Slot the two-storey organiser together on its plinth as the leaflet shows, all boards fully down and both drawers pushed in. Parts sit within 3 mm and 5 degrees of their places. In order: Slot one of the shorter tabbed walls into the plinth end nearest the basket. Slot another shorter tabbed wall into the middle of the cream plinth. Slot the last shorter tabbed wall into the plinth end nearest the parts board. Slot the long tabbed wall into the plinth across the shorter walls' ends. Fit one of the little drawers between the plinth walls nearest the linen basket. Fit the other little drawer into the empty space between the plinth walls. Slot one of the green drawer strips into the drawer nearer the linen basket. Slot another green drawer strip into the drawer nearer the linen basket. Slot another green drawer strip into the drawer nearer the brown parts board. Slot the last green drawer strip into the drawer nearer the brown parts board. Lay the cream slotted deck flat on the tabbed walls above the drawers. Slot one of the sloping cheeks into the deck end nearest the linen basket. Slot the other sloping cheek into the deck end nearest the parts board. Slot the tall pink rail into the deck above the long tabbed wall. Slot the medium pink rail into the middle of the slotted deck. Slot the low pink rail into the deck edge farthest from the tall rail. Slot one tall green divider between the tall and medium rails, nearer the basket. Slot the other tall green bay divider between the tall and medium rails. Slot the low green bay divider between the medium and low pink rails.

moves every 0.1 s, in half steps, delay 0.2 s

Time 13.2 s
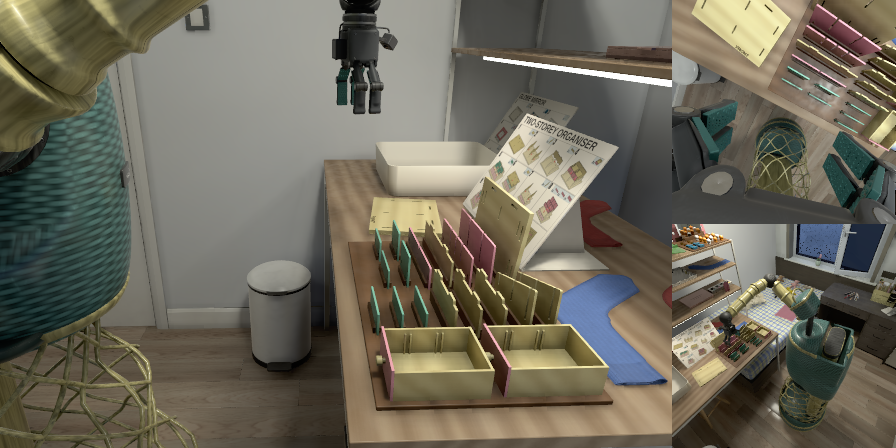C522 R511535491500600500524500403112e513455372

hold
B498500503
B493500511
B486500522
R495498503 B479499533
B473499544
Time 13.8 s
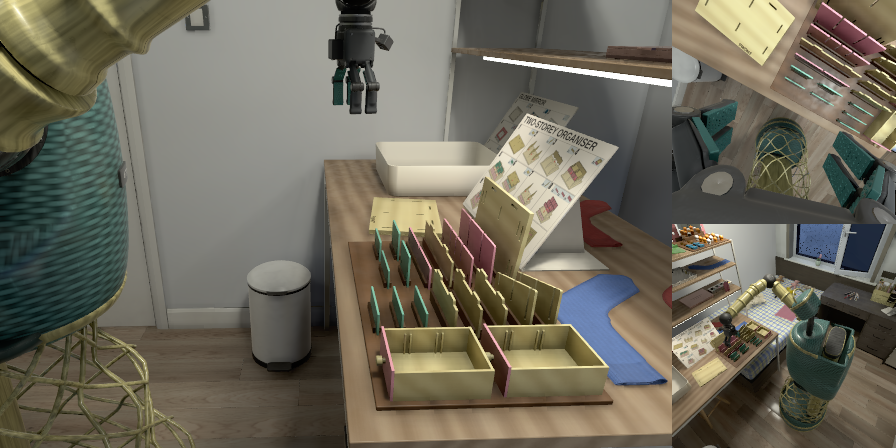C522 R508536493499600500526500403112e512455374

B467498552
B462498559
R497498500 B458498565
R497498500 B455497571
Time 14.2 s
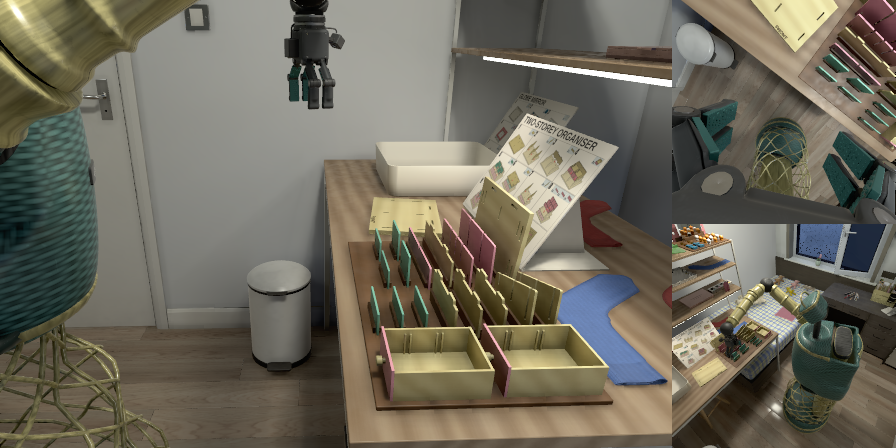C522 R483536509499600500539500408112e505455389

B452497576
B450496576
R498498499 B450496577
B451496575
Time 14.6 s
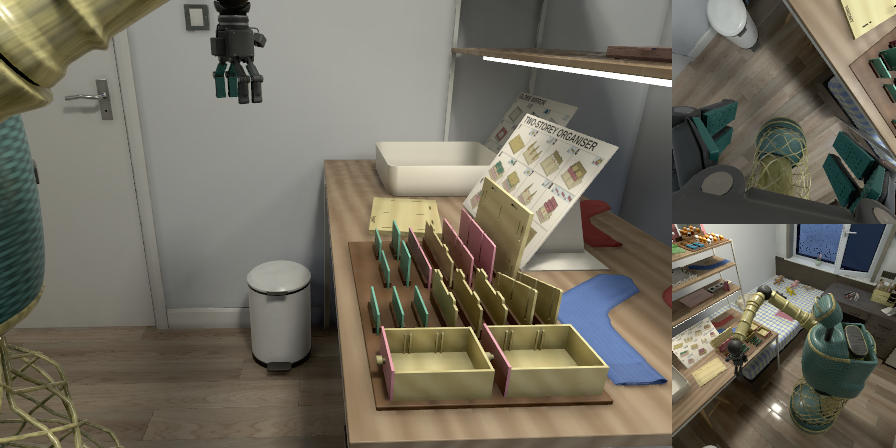C522 R435536526500600499561500421112e484455418

B453497572
B456497567
B460497563
R501500498 B464498556
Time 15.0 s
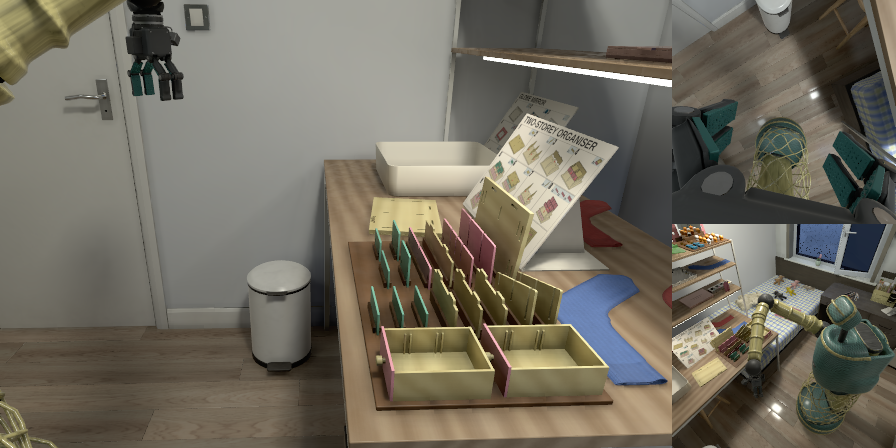C522 R394535530500600499576500435112e467455432

B469498547
B475498538
R503500500 B482499527
B489499516
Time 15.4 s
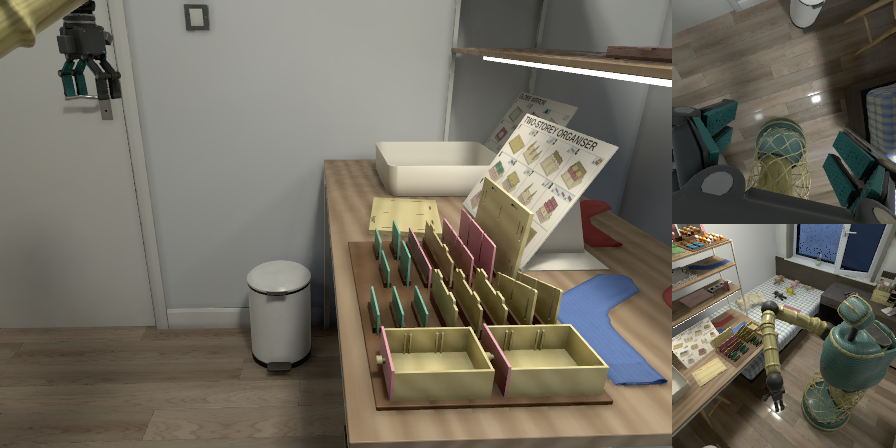C522 R358535527500600500586500449112e444455445

R507502501 B496499509
R504502501 B504499510
B512500522
R497502503 B521500538
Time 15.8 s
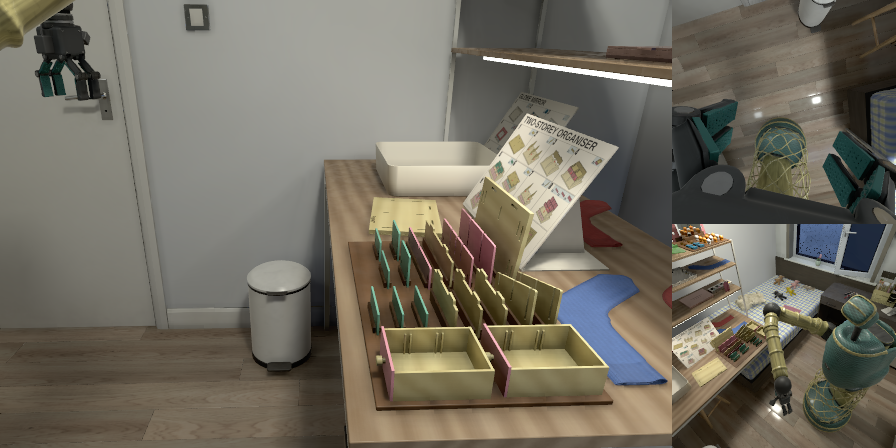C522 R353535525500600500588500452112e441455446

R493502505 B529501551
B535501562
R497502503 B539502569
B542503575
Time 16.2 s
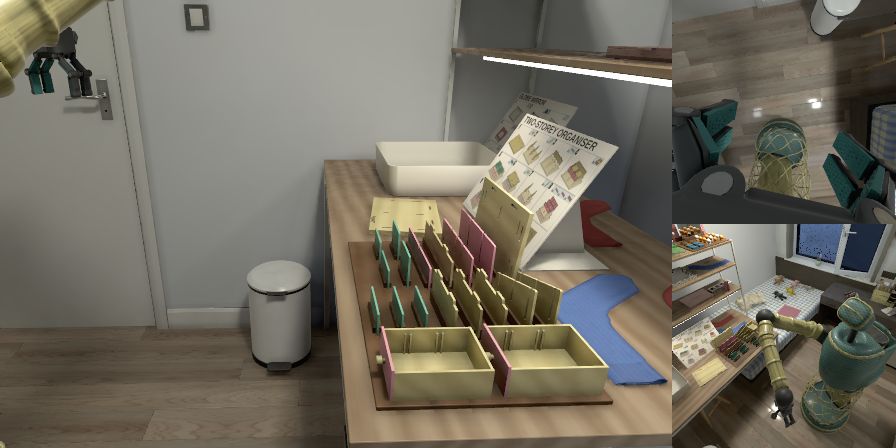C522 R339535538500600500593500462112e437455465

B543503576
B543503573
B541503569
B536502562
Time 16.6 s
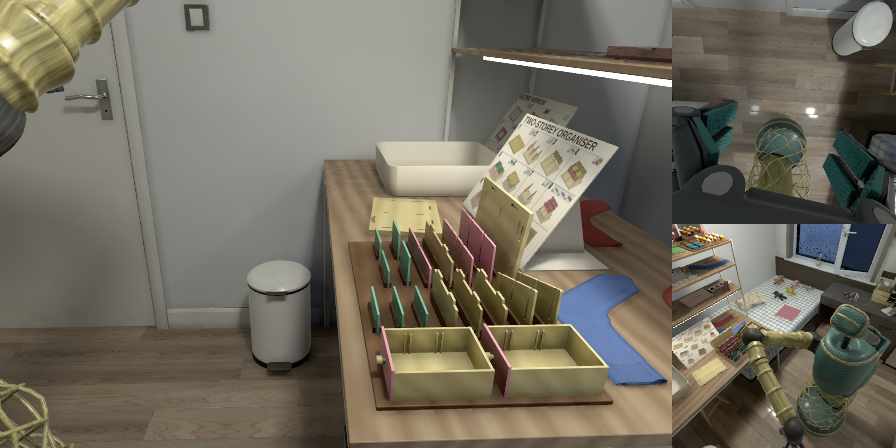C522 R306536559500600499599500485112e416455516

B530502552
B523502540
B515501525
R503498497 B507501509
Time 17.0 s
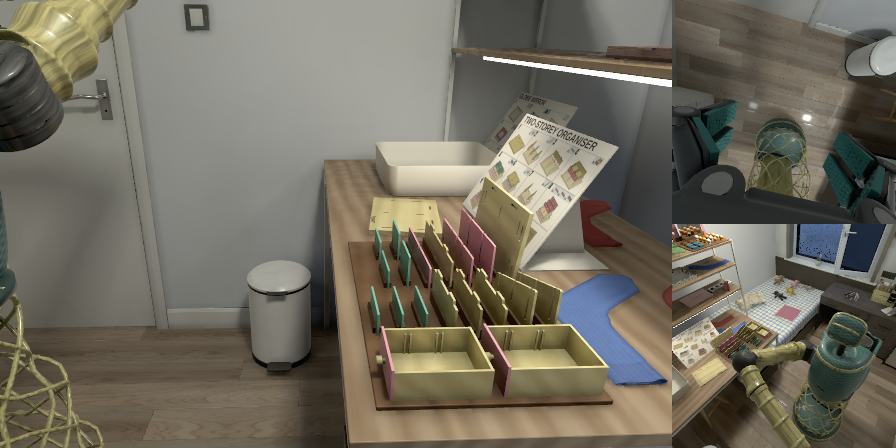C522 R282536568500600499600500502112e398455543

R505496497 B503501497
B505501488
R502500501 B509501481
B512500474
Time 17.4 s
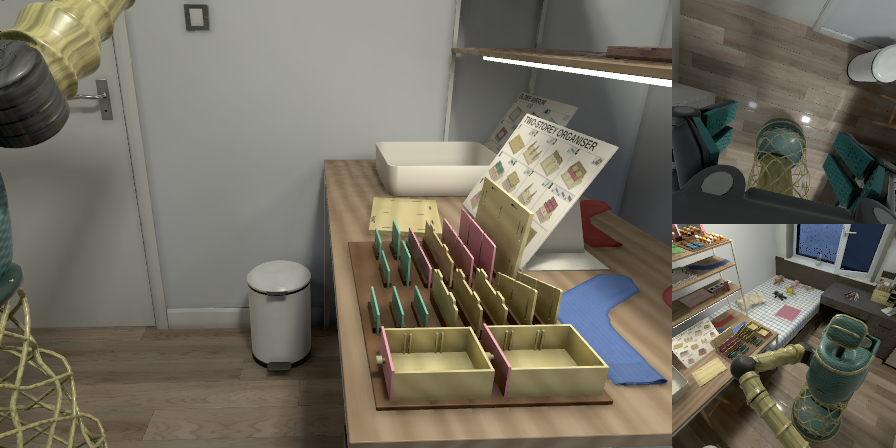C522 R281535569500600500600500503112e396455546

R502502501 B515500467
R504498498 B518500461
B522500454
B525499448
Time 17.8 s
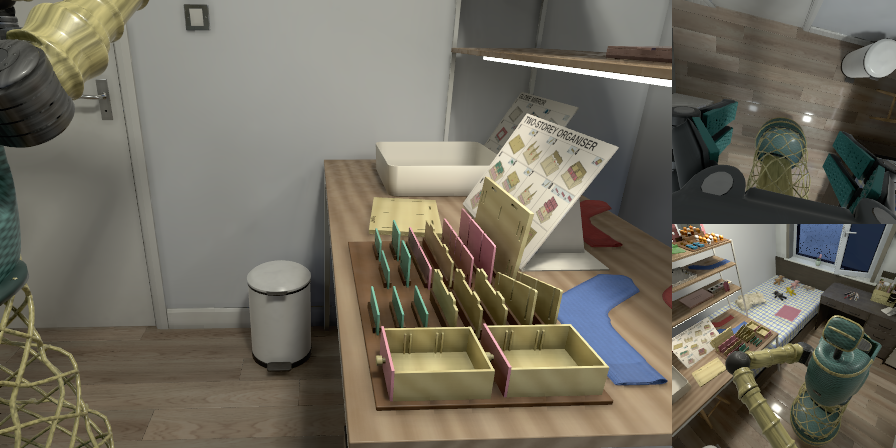C522 R297535580500600500600500493112e410455545

B528499442
B530499438
B533498433
R500500500 B535498428
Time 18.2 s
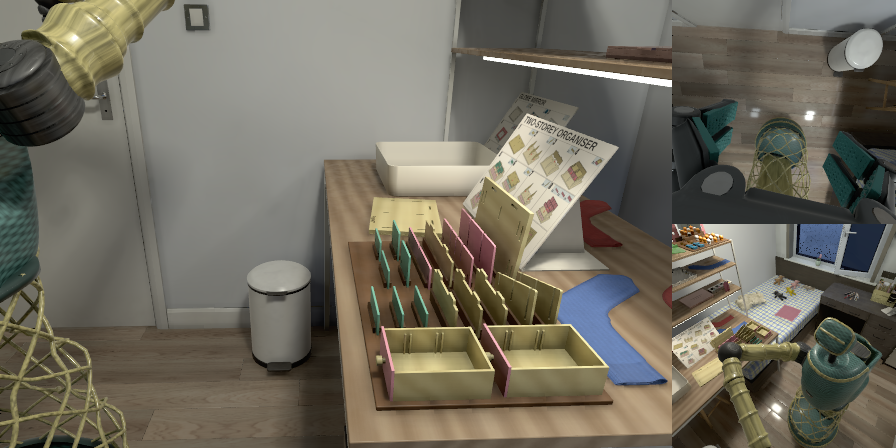C522 R321535593500600499598500478112e425455542

B536498425
R503500500 B538497422
B540497419
B540497419
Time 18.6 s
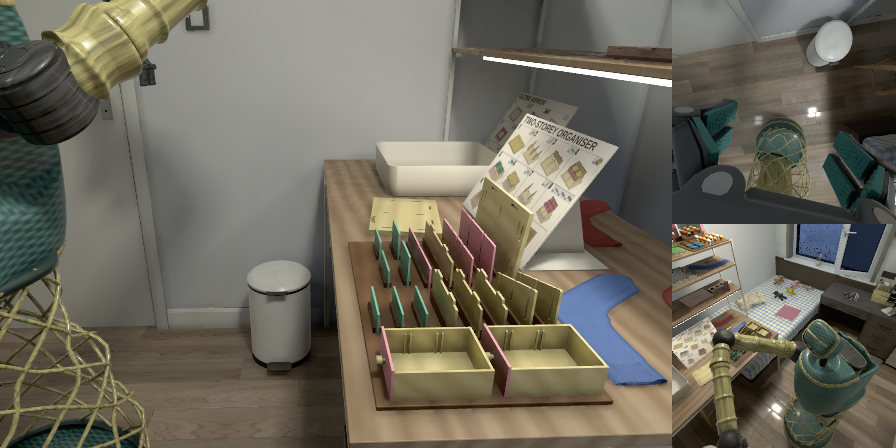C522 R361536604500600499590500457112e450455532

B541497418
B541497417
B541497417
B540497418
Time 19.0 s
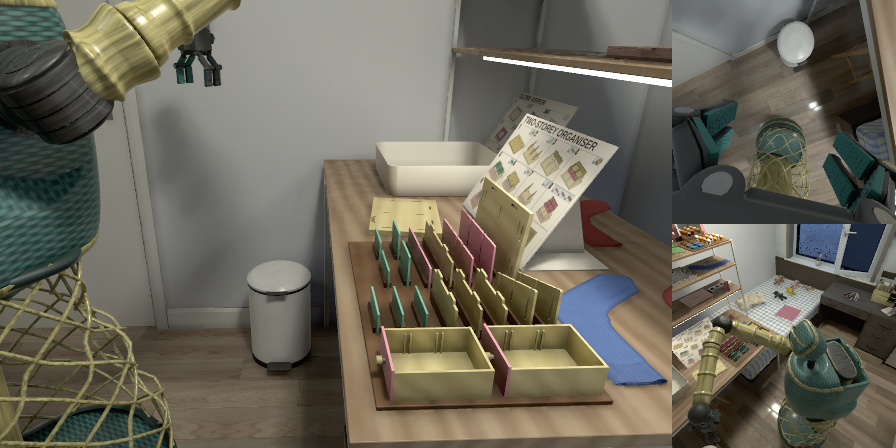C522 R409536607500600499577500436112e477455515

B539497420
B539497422
B538497425
B536497429
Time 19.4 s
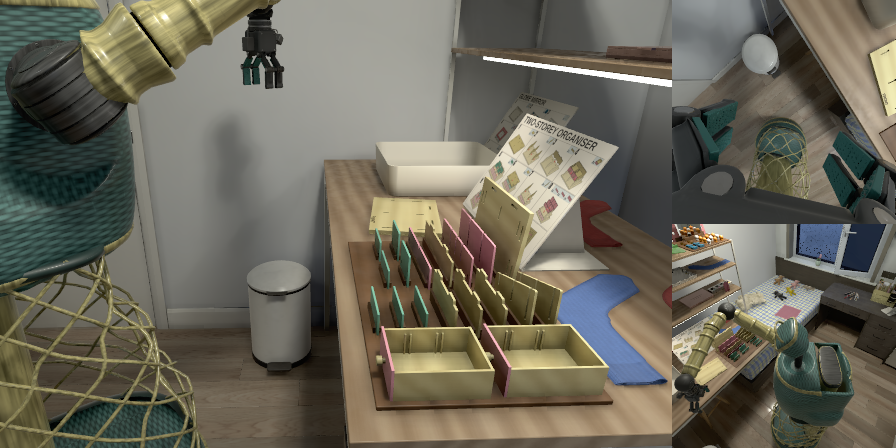C522 R455536597499600500558500419112e498455491

B533497433
R496498499 B531497438
B529498444
B526498450
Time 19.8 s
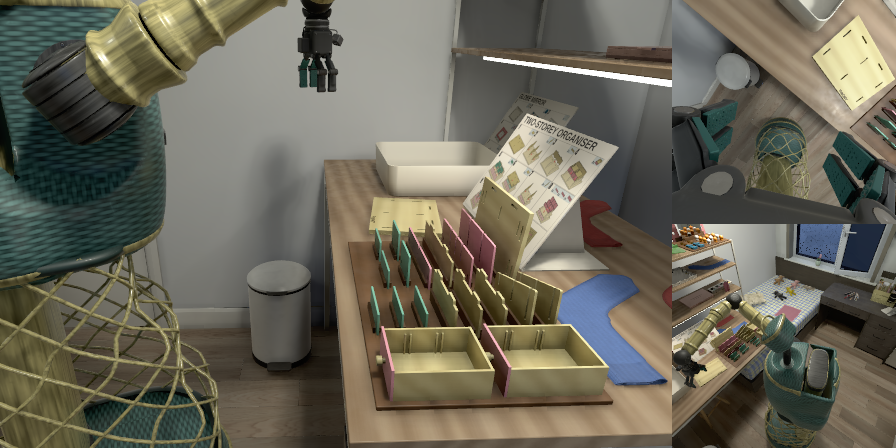C522 R492536579499600500539500408112e511455465

B523498454
R497498500 B521498460
B517499467
B513499474
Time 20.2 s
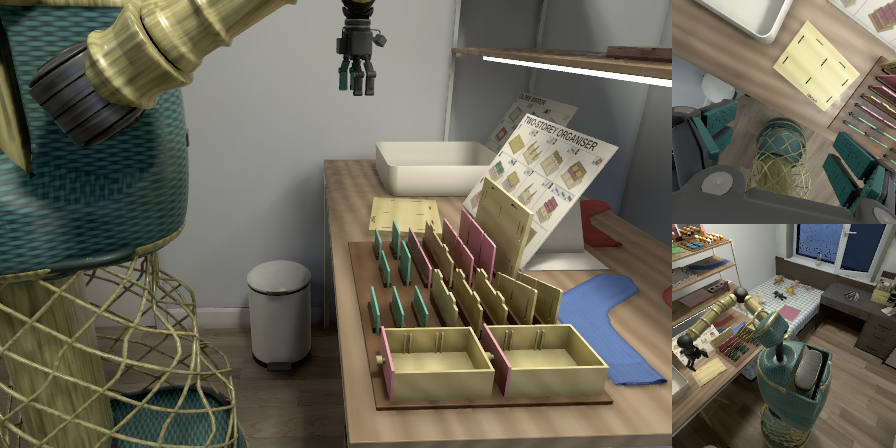C522 R516536562499600500525500403112e518455446

R497500503 B510499480
B507499486
R499500502
hold
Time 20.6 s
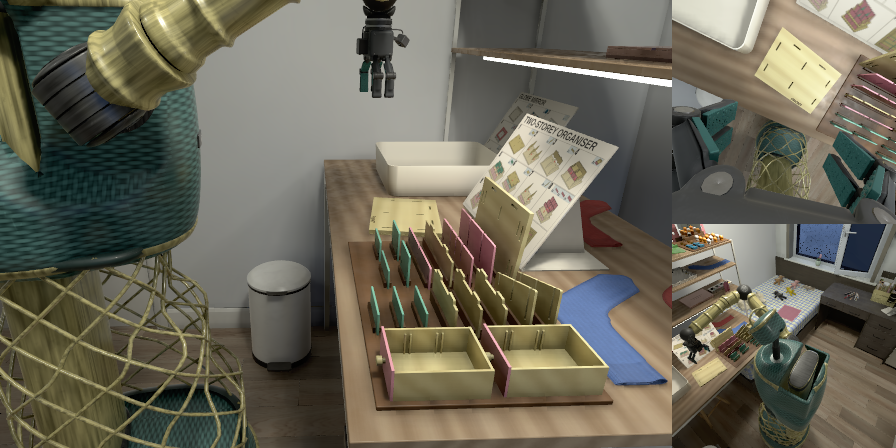C522 R526535553499600500517500402112e520455435

R497498503
hold
hold
hold
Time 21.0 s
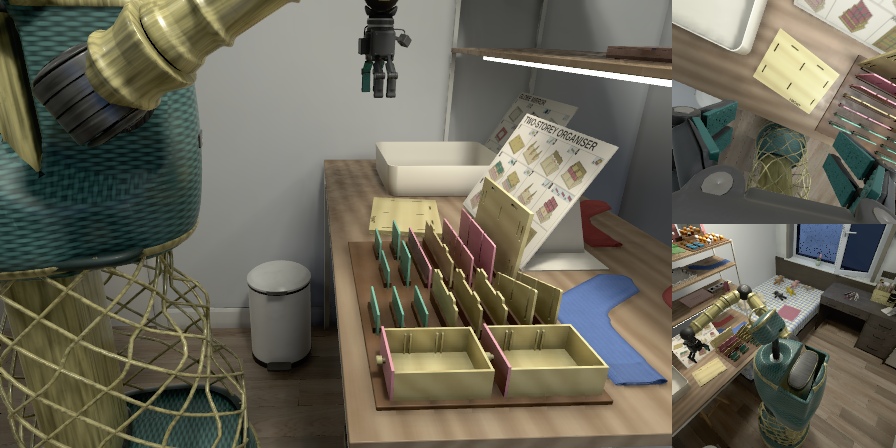C522 R527535553500600500517500401112e520455435

hold
B500500500
Re511520496
Re525544492
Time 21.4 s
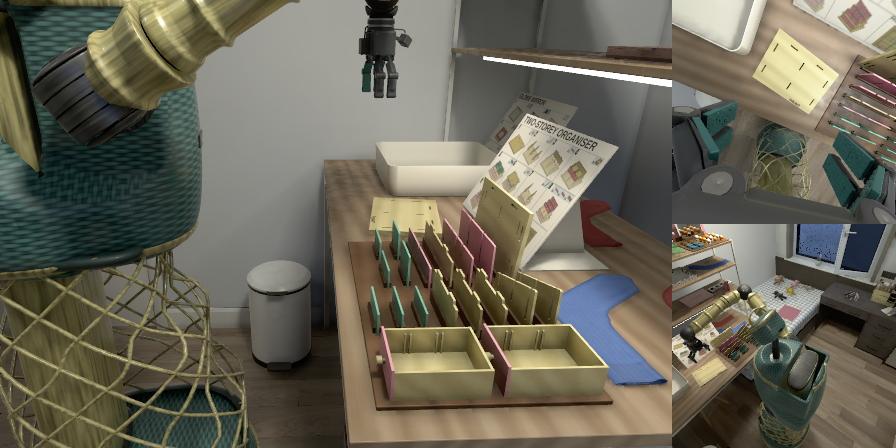C522 R527535553500600500517500401112e520455434

Re530556491
Re531558494
Re529560496
Re527562496
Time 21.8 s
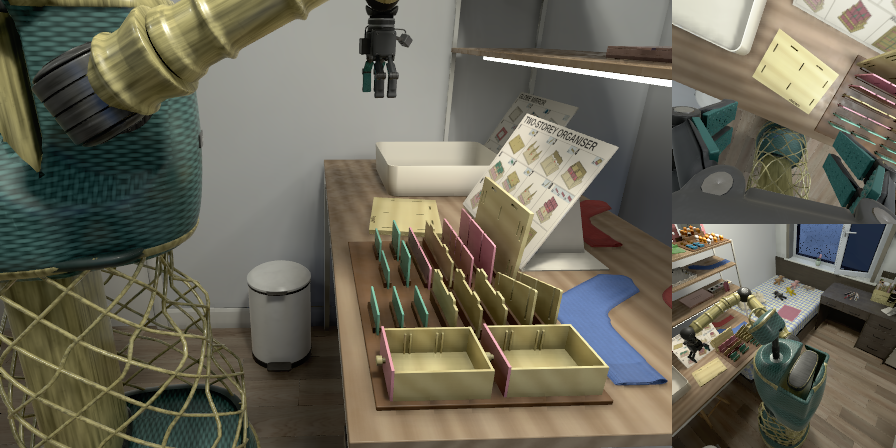C522 R527535553499600500517500401112e524463433

Re524562499
Re523562500
R500500500e522560502
Re520562504
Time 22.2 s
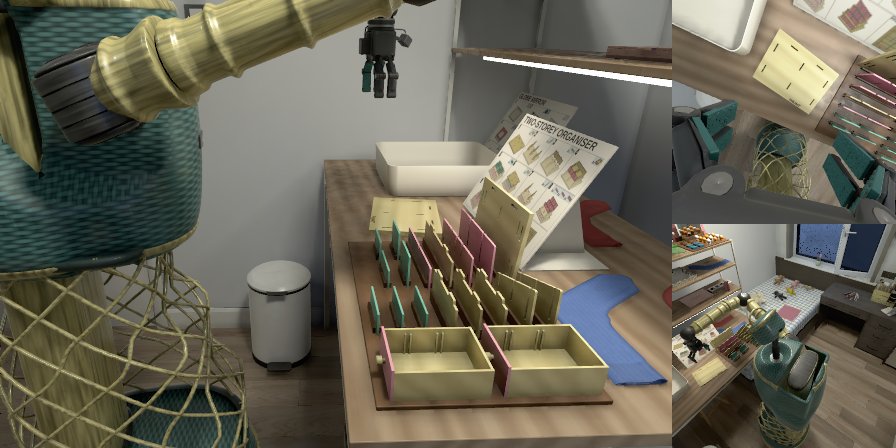C522 R527535553499600500517500401112e530476432

Re515548504
hold
hold
R501504486500500500460
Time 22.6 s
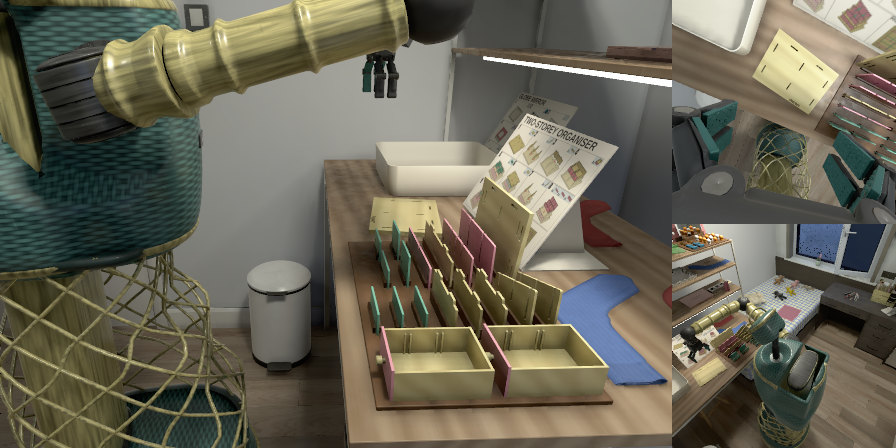C522 R527536553499600500517500401112e534489433

R504508470500502500460
R508514452500510500460
R509518441500518500460
R510520434500526500460
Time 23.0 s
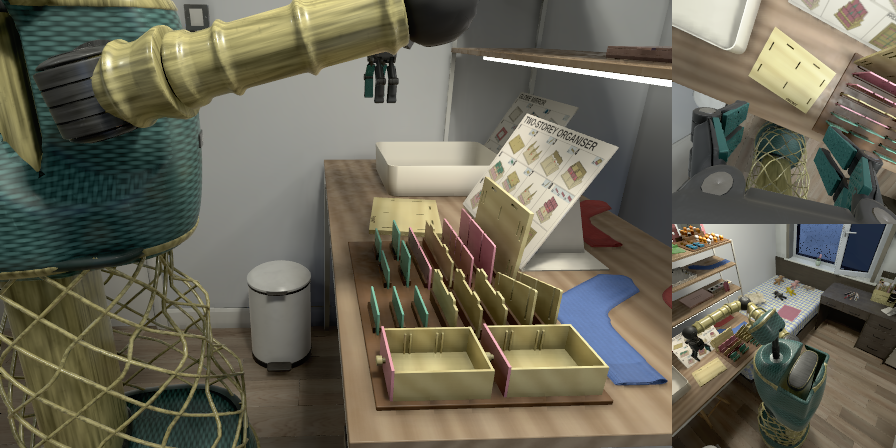C522 R528537548500600500515500401082e534490429

R512520428500534500465e492512427
R516522417500538500500e488514416
R516526407499536502500e483516409
R515528402499536502500e479516403
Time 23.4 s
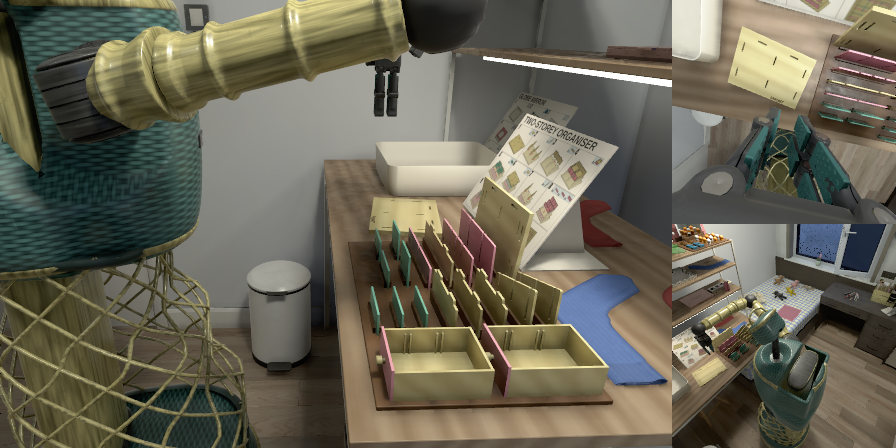C522 R530541533500600500493500400022e533491415

R515530399500538500500e473518400
R518530399500536500500e469520402
R516530397499536502500
R516528397497536500500
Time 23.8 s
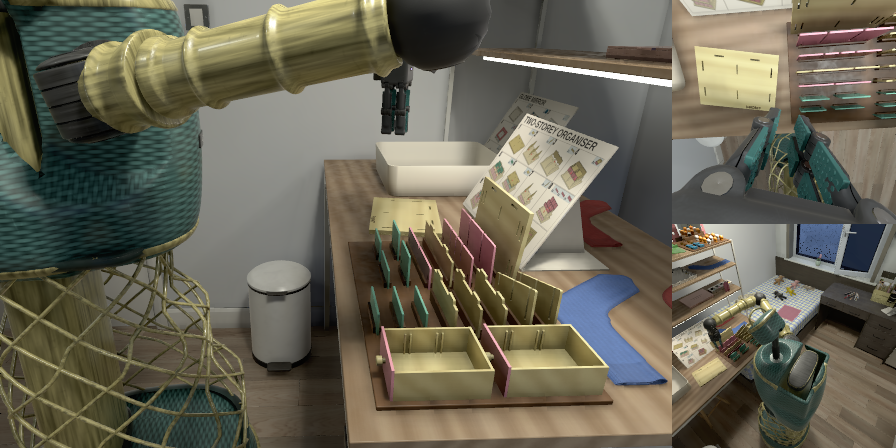C522 R534549508500600501462501407022e526497387

R518528399498536499500
R517528400500538500500e451524408
R515530399500538500500e448528414
R518530399499536502500e444526413
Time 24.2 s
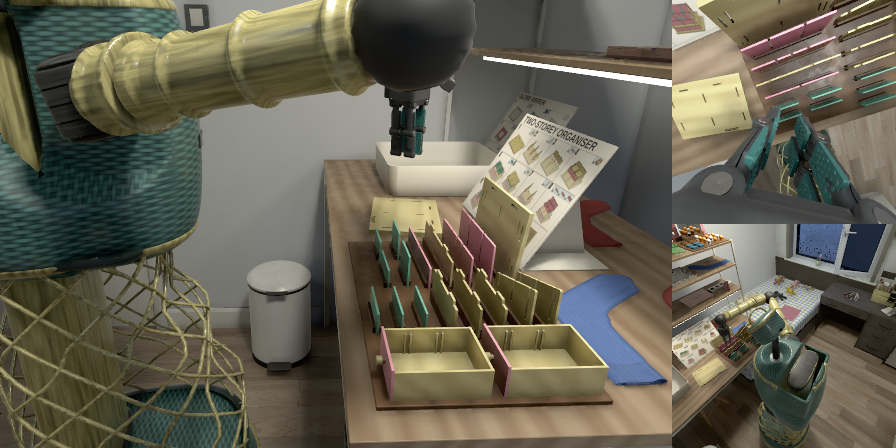C522 R538555485500600501438500422022e515501366

R518530399499536502500e440522418
R516530397498536499500e438526424
R515528399498536499500
R515530402500536500500
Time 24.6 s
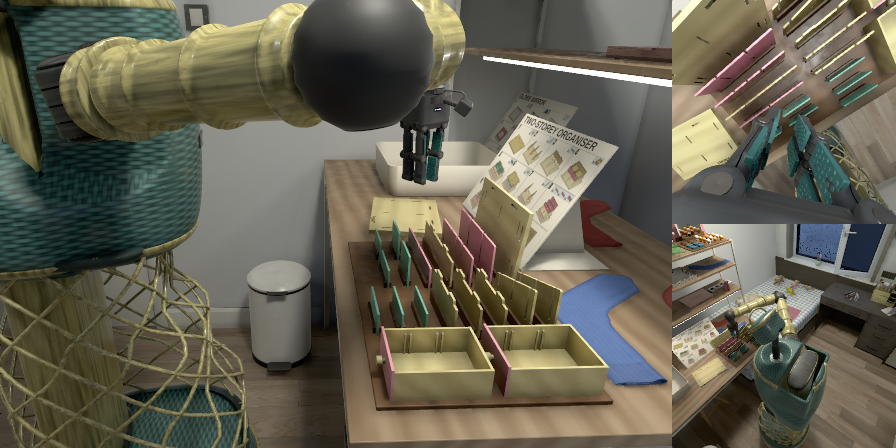C522 R541562462500600501418500442022e502507348

R516530407499538502500
R514530416497538500500
R512532425498536499500
R513538430498534499500e453524462
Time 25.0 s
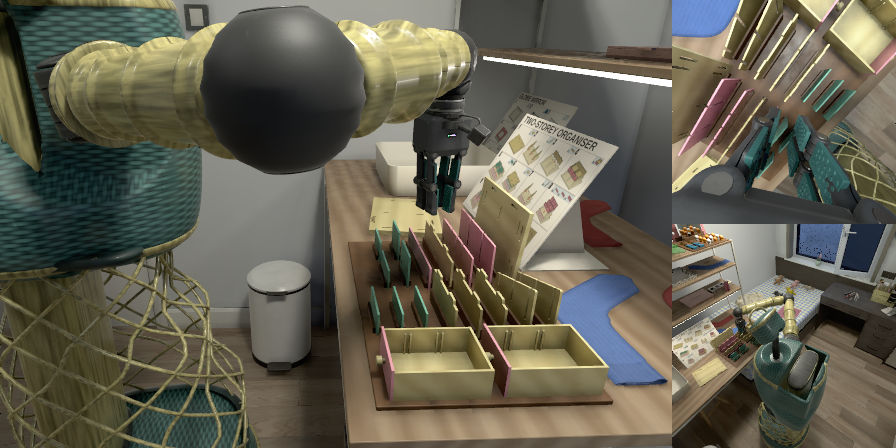C522 R545569441499600500405500468022e488511335

R510544436500530500500e458524469
R508554452500526500500e469524478
R505556468498522499500
R503546487498512499500
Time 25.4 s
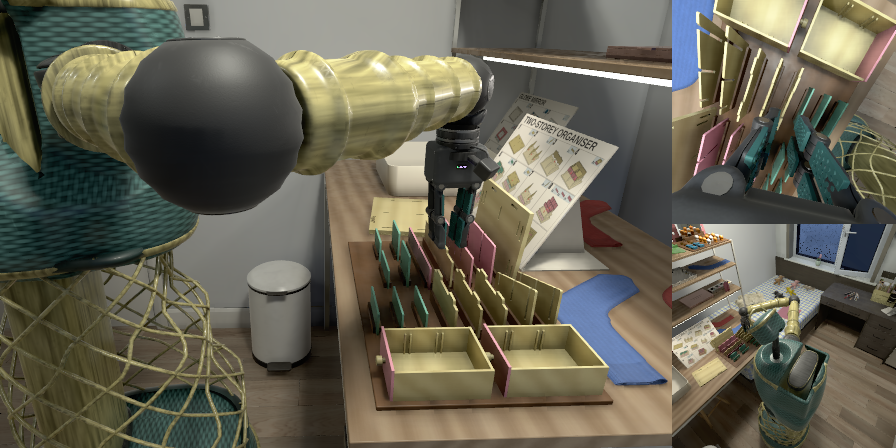C522 R547579427499600501400500491022e479516328

R500532497
R499516502
hold
hold
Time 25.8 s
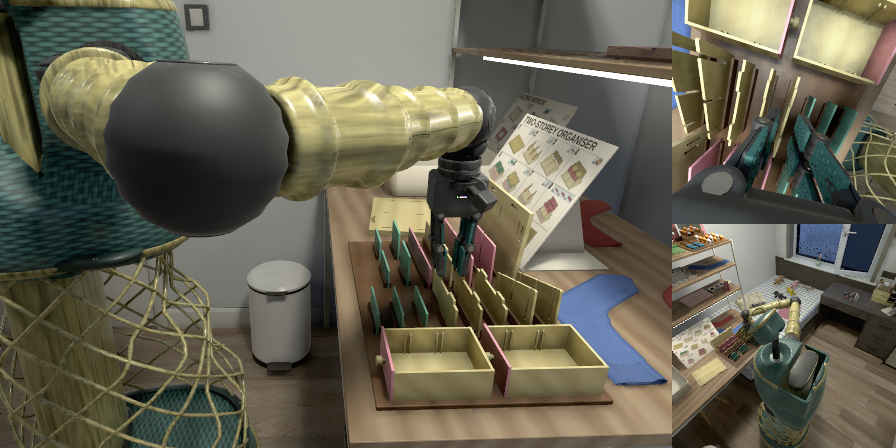C522 R547587425500600500400500496022e478518327

hold
hold
hold
R499498504
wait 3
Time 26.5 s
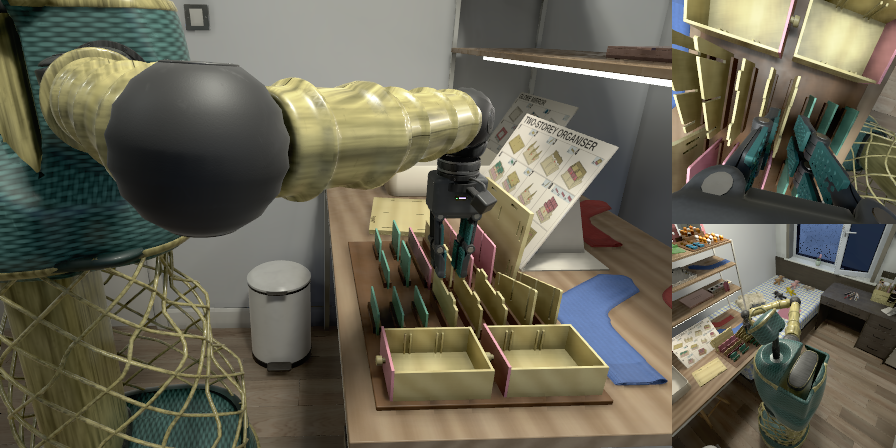C522 R547587426500600500400500496022e478518327

R500516500
R497534500
R497544500499500502500
R499548502
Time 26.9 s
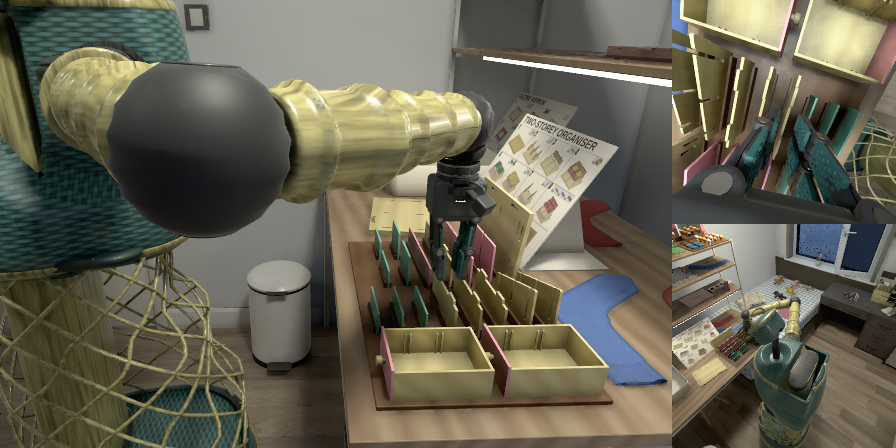C522 R547589426500600500400500496022e478518327

R499544502
R500534500
R500518500
R499506502
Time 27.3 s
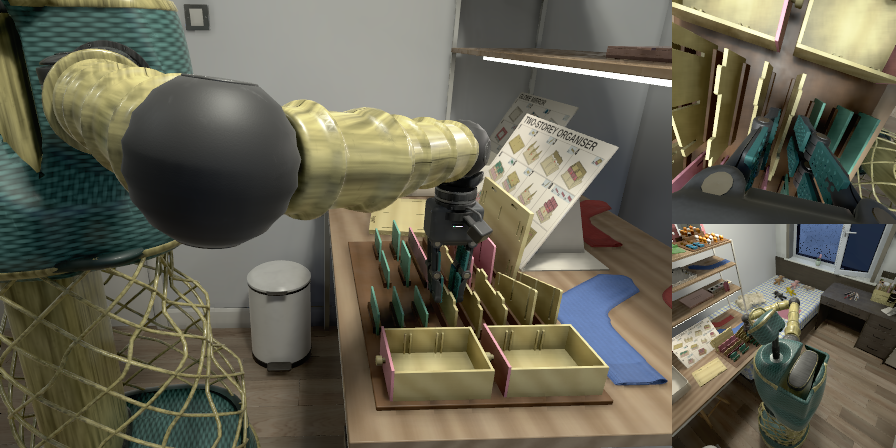C522 R547599426499600500400499496022e480520328

hold
R499498502498500499478
hold
hold
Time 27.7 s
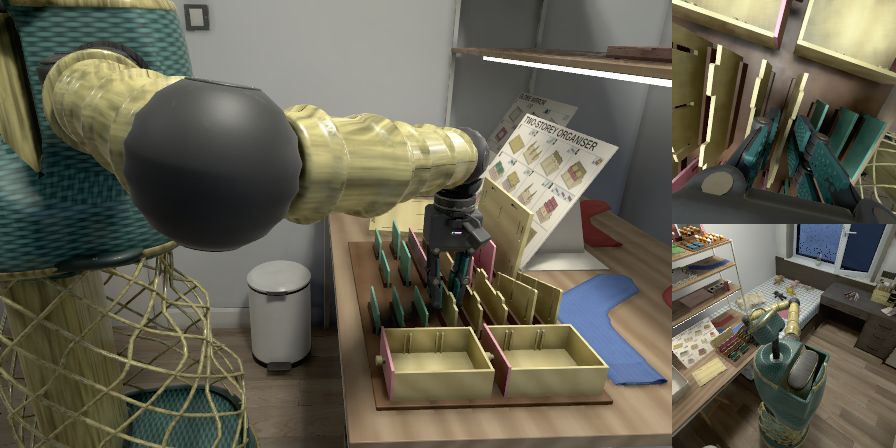C522 R547601426499600499400499496022e480521328

hold
hold
hold
R500482500
R499460502500498500500
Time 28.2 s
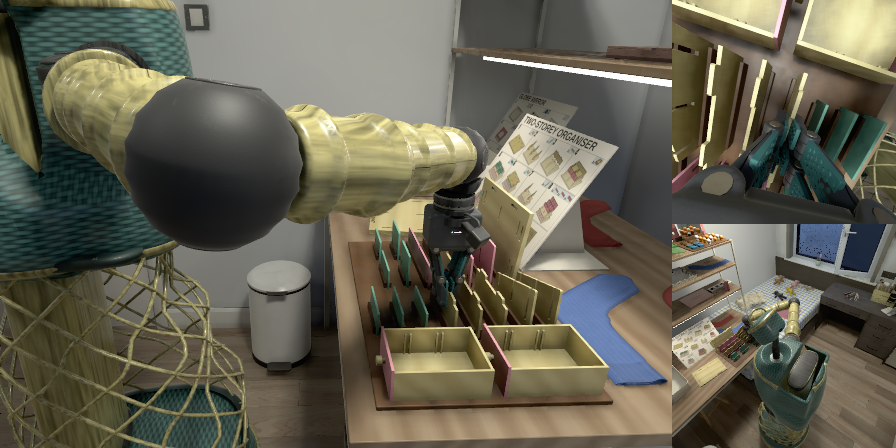C522 R547601426500600499400500496003e480521328

R499440507500492500500e497488497
R499430520500486500500e508486506
R500430544500480500500e526480519
R500438572499474502500e551480536
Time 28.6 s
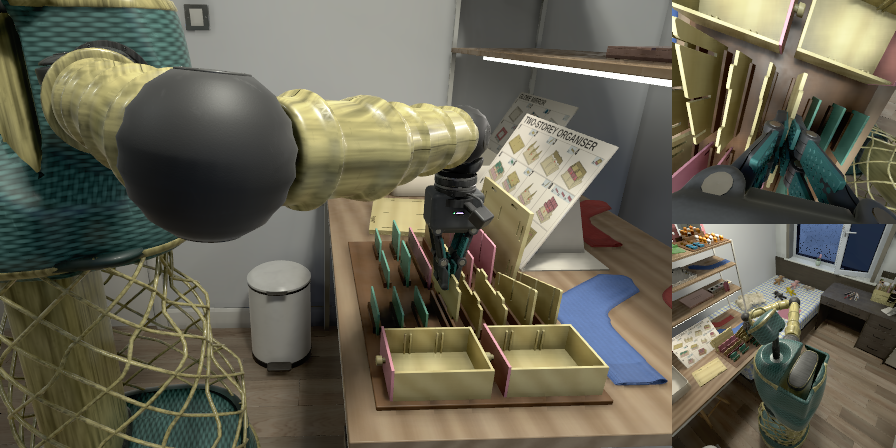C522 R547591427500600499400500492003e479519328

R501454594499470502500
R502474602500468500500
R501486607500470500500
R501494607502474501500
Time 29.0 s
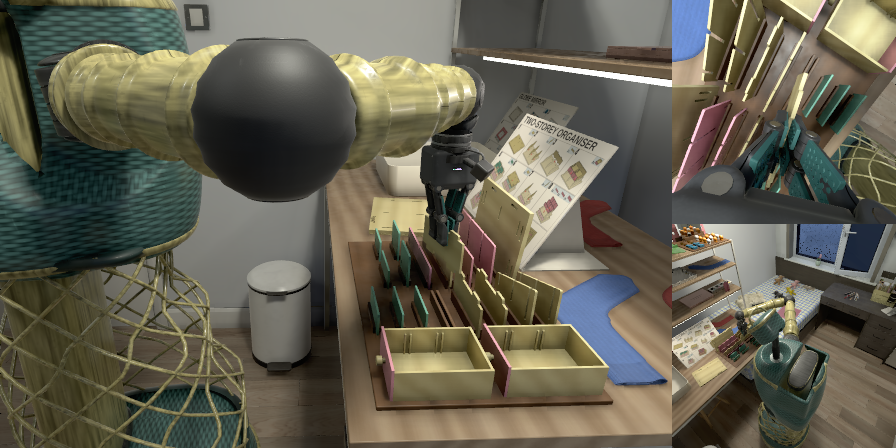C522 R547579443500600499404499472003e489515336

R500500608502476501500e570498575
R500500608501476498500e566500577
R501500607501476498500e564498583
R501498607500476500500
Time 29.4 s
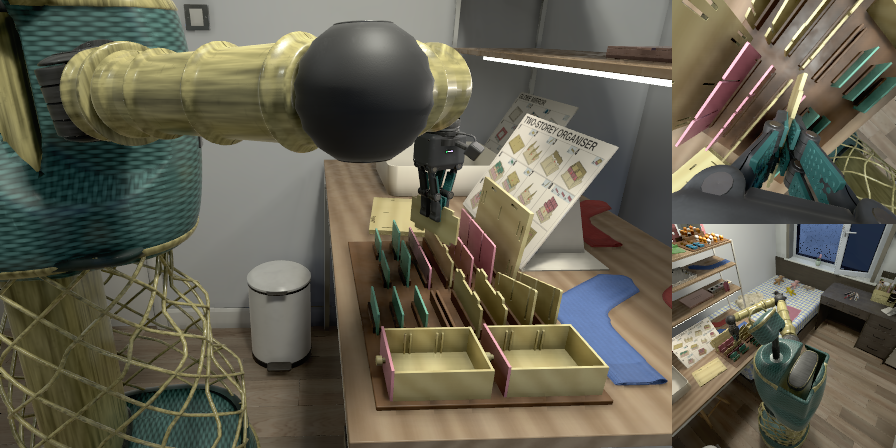C522 R548578467499600499412499453003e506512352

R501500607500476500500
R500502608501478498500
R500500608503476500500e547500592
R500500605502476501500e542506591
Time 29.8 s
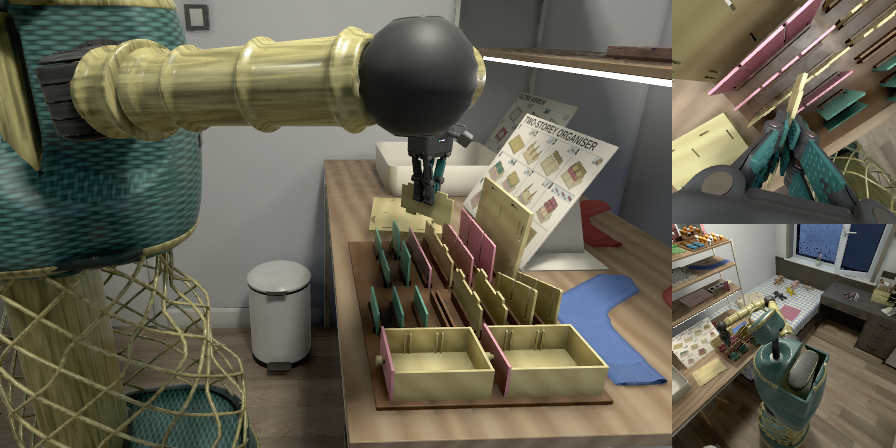C522 R548579490500600498422499438003e520510371

R501500607500476500500e540504600
R501500607501476498500e535500600
R501500607501476498500e529500598
R500500605501478498500e525502600
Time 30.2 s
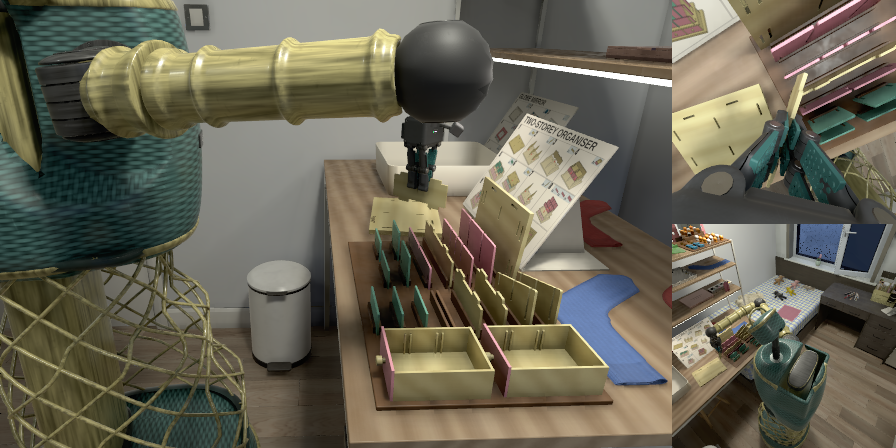C522 R549579514499600499435498424003e530510393

R501498607501478498500e521502602
R501500607501476498500e516504601
R501500607501476498500e512508600
R501502607501476498500
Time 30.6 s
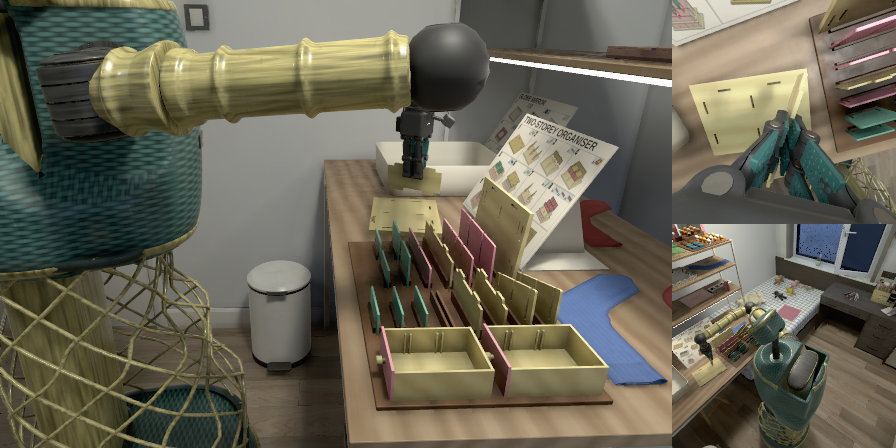C522 R549579537499600499449499414003e536510416

R502508605500474500500
R501512604500470500500
R502522599501470498500
R502534587501474498500
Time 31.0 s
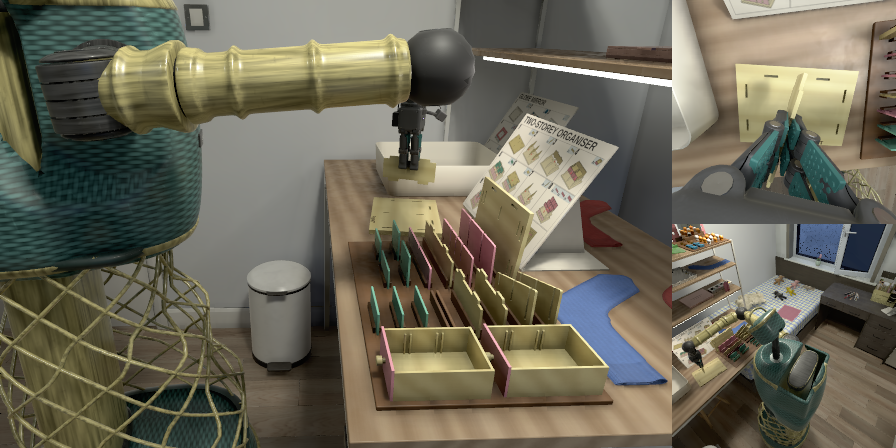C522 R550580564499600498470498405003e538512445

R502544561501478498500
R501548534501484498500e496536527
R501542511503492500500e502532510
R503534500
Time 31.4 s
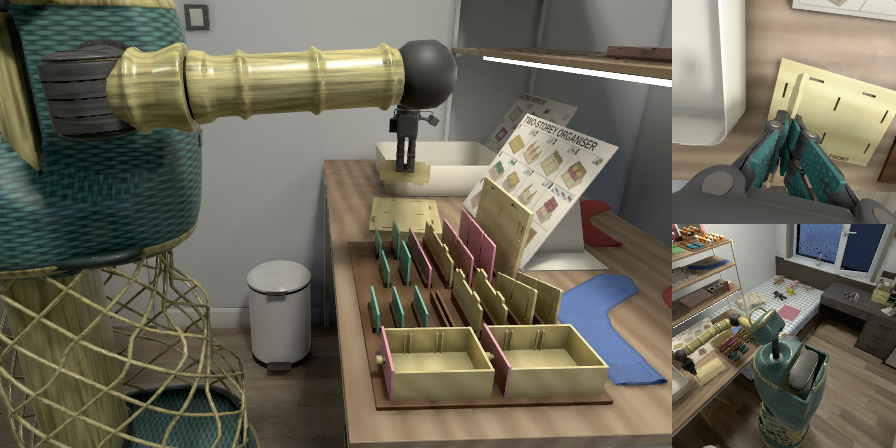C522 R550589578500600498487498401003e537518460

R501528498
R500526500
R500516500
hold
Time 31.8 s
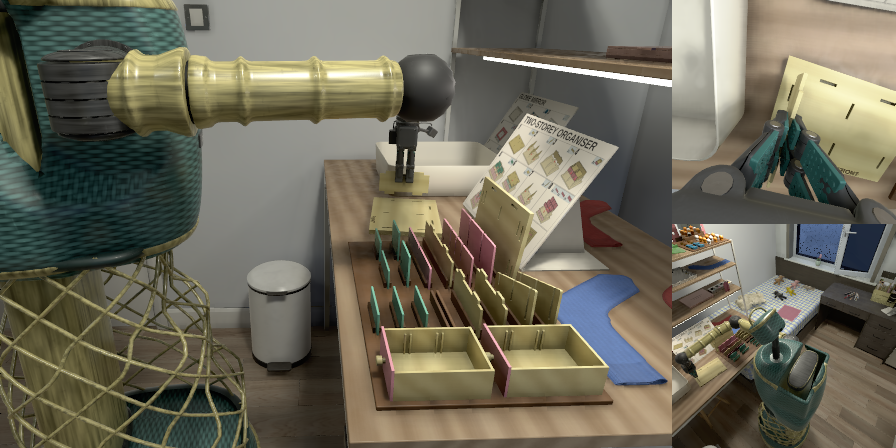C522 R550595579500600499488499401003e537521460

hold
hold
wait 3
R500500497
hold
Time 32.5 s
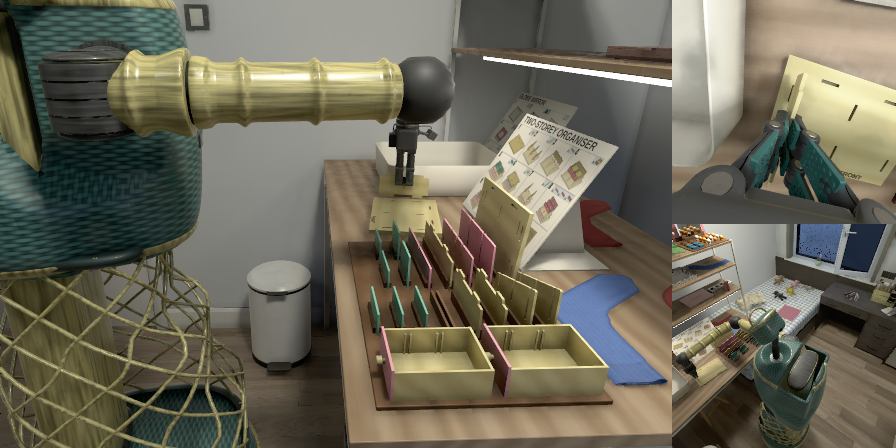C522 R550597579500600499487499401003e537522460

hold
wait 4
R500502500501500498500
R500506503
R500510503501500498500
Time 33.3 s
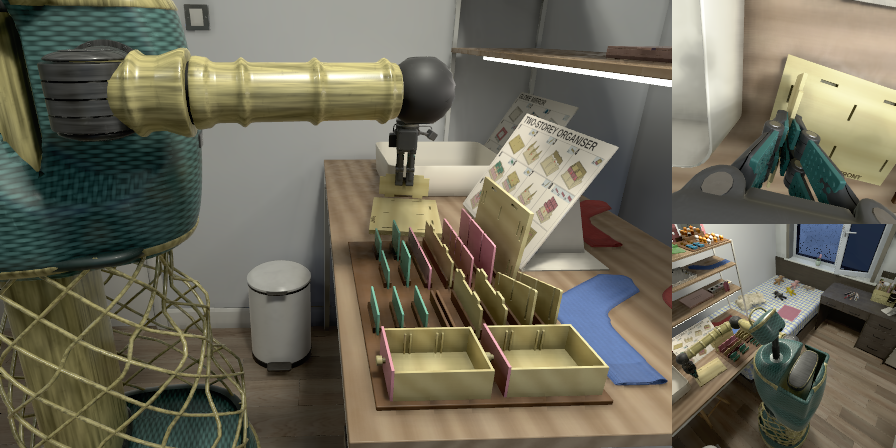C522 R550597578500600499487499401003e537522460

R500510503501500498500
R500510500
R500510500
R500512500
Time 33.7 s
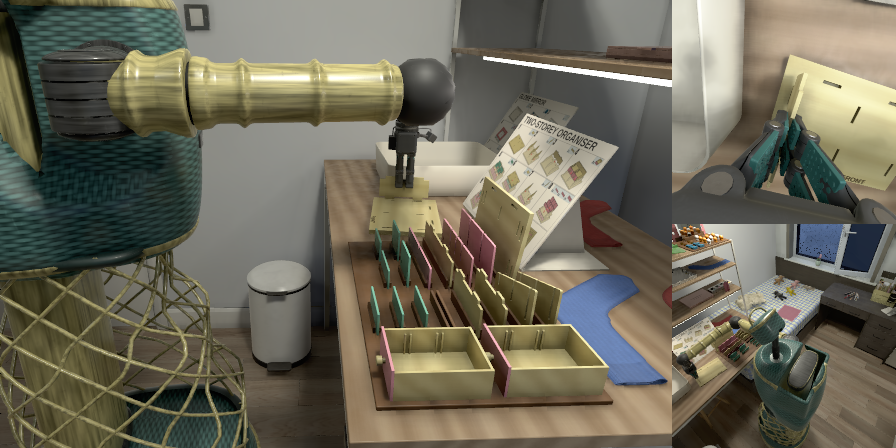C522 R550599579501600500487500401003e537523460

R500512500
R500508500
hold
hold
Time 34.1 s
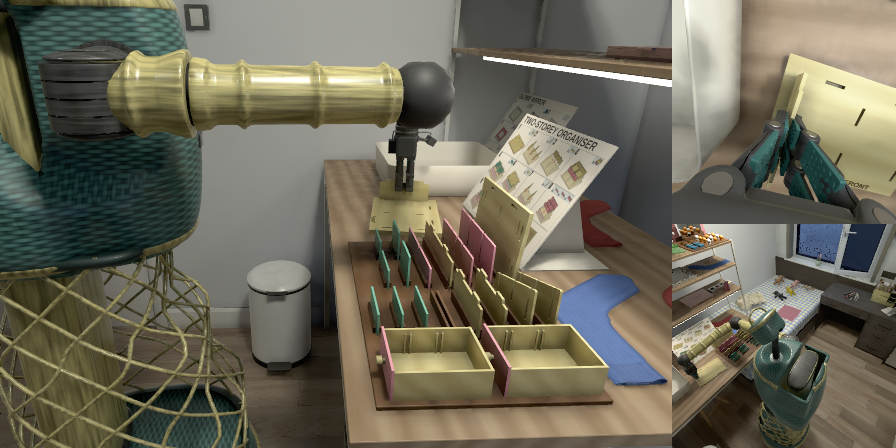C522 R550601579501600500487500401003e537525460

R500502500500500500516
hold
hold
hold
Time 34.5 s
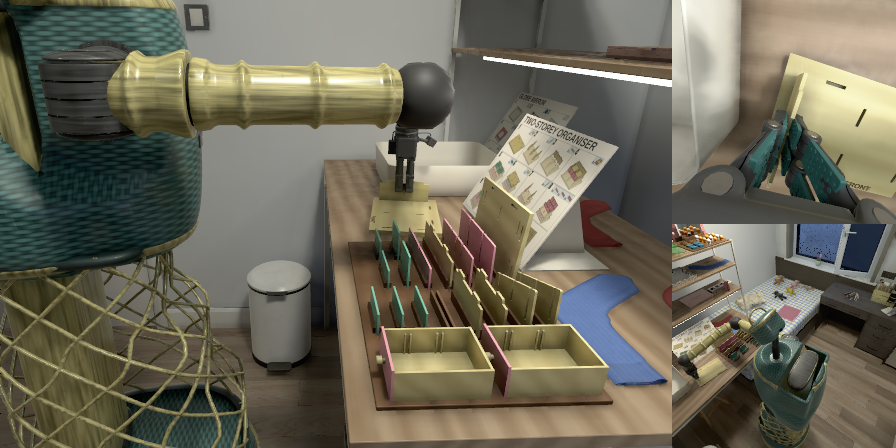C522 R550602579501600501487501401014e537525460

R500488500
R500472500
R498456499
R498446496500502500500
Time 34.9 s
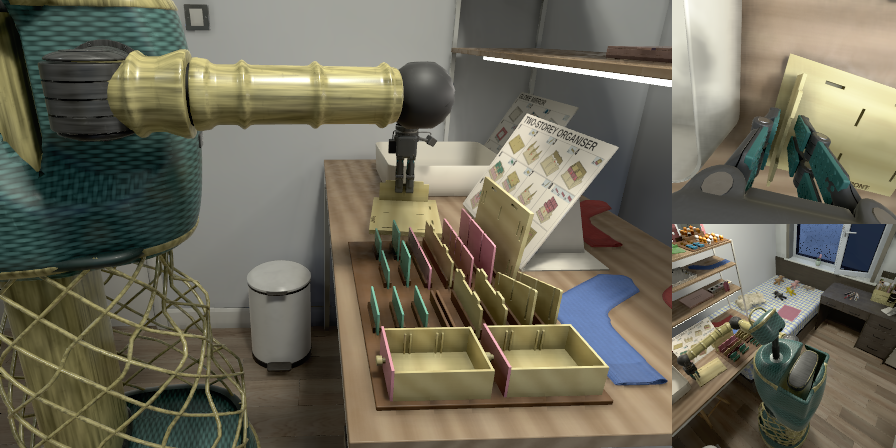C522 R550600579501600500487501401022e537524460

R500450477500508500500
R503462443500514500500e508480442
R504476416500520500500e510492418
R506484404500528500500
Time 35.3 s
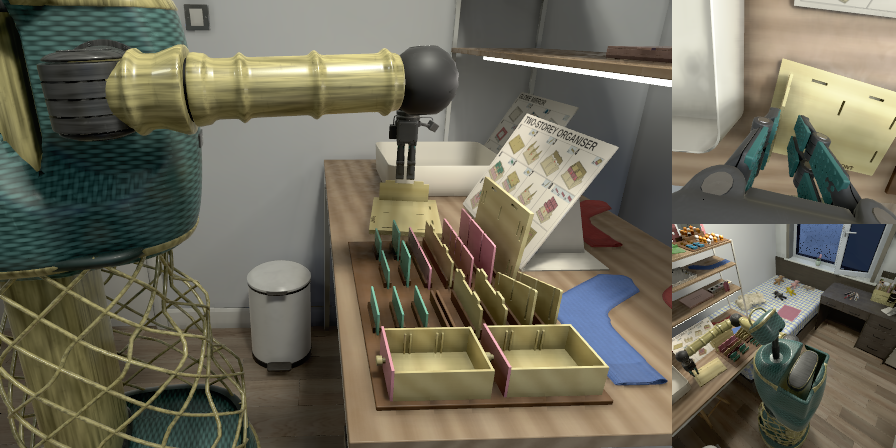C522 R550590575501600500483501401022e537518457

R505490401499532502500
R505494399499530502500
R505496396500528503500
R504498393500528503500e491496397
